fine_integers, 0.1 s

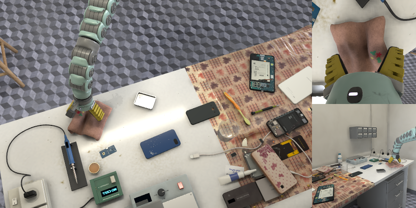R 773 12 38, 26 4 -97, 19 -98 1, 83. Camera 1085 454 1140, -39 -18 -91, -42 91 1
77308,1196,3819,-30862,-3042,-4118,8297

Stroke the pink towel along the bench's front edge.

77441,1158,6719,-30817,-3034,-4242,8720
